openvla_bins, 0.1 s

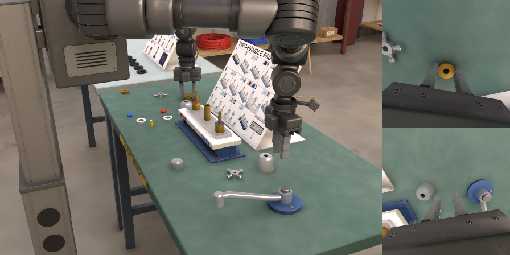R 247 66 1165, 2 91 42, 36 38 -85, 29. L -14 -137 1807, 3 91 42, 99 4 -15, 37. Base. Camera 1505, -2 -91 -42

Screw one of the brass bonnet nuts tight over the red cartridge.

128 128 128 128 128 128 66 128 122 122 128 125 127 63 128 128 128
